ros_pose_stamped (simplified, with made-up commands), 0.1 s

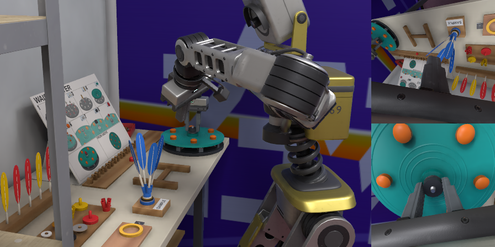R 205 -519 72, 0 0 -100, 94 -34 0, 30. L 310 99 291, 6 -57 -82, 77 55 -33, 0. Base. Camera 416 1164 582, -10 -95 -28, -99 11 1
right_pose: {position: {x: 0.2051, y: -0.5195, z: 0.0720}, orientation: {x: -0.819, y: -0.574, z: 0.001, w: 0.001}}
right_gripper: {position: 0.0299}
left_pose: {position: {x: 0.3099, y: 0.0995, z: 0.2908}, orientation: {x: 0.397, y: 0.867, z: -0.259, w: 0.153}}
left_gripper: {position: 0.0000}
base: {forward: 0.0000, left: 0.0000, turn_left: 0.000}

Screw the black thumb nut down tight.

right_pose: {position: {x: 0.2061, y: -0.5196, z: 0.0721}, orientation: {x: -0.933, y: -0.359, z: 0.001, w: 0.001}}
right_gripper: {position: 0.0000}
left_pose: {position: {x: 0.3101, y: 0.0993, z: 0.2913}, orientation: {x: 0.397, y: 0.867, z: -0.259, w: 0.152}}
